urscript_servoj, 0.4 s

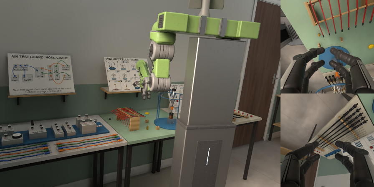R joints 43 -5 59 89 115 155 12, 428 -519 378, 35 -31 -88, 53 84 -9, 39, tips 18 -28 147, 18 27 146, -18 27 146, -18 -27 146. L joints -3 -6 68 49 137 143 -52, 529 118 239, 1 -21 -98, 100 -6 2, 11, tips 18 14 147, 18 -14 146, -18 -14 146, -18 13 146. Torso joints 748. Base. Camera -1026 612 639, 94 -27 -22, -26 -96 7
servoj([0.7544, -0.0856, 1.0376, 1.5494, 2.0023, 2.7055, 0.2122]) # right
rq_move(175) # right
set_thumb([0.018, -0.028, 0.147]) # right
set_index([0.018, 0.027, 0.146]) # right
set_middle([-0.018, 0.027, 0.146]) # right
set_ring([-0.018, -0.027, 0.146]) # right
servoj([-0.0580, -0.0967, 1.1946, 0.8638, 2.3834, 2.5010, -0.9108]) # left
rq_move(232) # left
set_thumb([0.018, 0.014, 0.147]) # left
set_index([0.018, -0.014, 0.146]) # left
set_middle([-0.018, -0.014, 0.146]) # left
set_ring([-0.018, 0.013, 0.146]) # left
set_torso([0.748])
set_base([0.000, 0.000, 0.0000])

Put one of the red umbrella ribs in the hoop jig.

servoj([0.7533, -0.0853, 1.0368, 1.5502, 2.0017, 2.7045, 0.2133]) # right
set_index([0.018, 0.028, 0.147]) # right
set_middle([-0.018, 0.028, 0.147]) # right
set_ring([-0.018, -0.028, 0.147]) # right
servoj([0.1500, -0.2404, 1.1298, 0.9991, 2.4596, 2.4005, -0.8833]) # left
rq_move(230) # left
set_index([0.018, -0.015, 0.146]) # left
set_middle([-0.018, -0.015, 0.146]) # left
set_ring([-0.018, 0.014, 0.146]) # left
set_base([0.000, 0.000, -0.0001])
